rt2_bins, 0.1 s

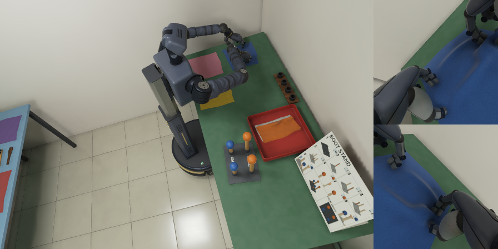R 590 105 16, -1 0 -100, 99 -16 -1, 20, tips 16 32 123, 23 66 124, 6 68 124, -10 40 65, -21 39 58. L 649 275 15, -1 0 -100, -85 53 1, 56, tips 15 -11 124, 24 -83 125, 6 -83 125, -10 -40 66, -22 -40 59. Base. Camera -223 -1051 1489, 9 53 -84, 85 -48 -21

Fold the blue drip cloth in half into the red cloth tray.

0 128 128 127 128 128 128 168 128 128 128 128 128 128 128 128 128 128 128 129 128 128 128 127 128 126 128 128 128 105 128 128 128 128 128 128 128 128 128 128 128 128 128 128 128 128 128 128
